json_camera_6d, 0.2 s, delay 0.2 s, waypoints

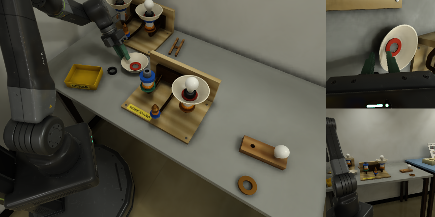R -175 -236 918, 38 71 59, 76 12 -64, 26. Camera 661, 2 -56 -83
{"arm": {"position": [-0.175, -0.236, 0.918], "rotation": [0.524, -0.694, 0.494, 0.761, 0.120, -0.638], "gripper": 0.026}}

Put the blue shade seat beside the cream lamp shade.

{"arm": {"position": [-0.189, -0.288, 0.860], "rotation": [0.522, -0.699, 0.488, 0.761, 0.123, -0.637], "gripper": 0.026}}
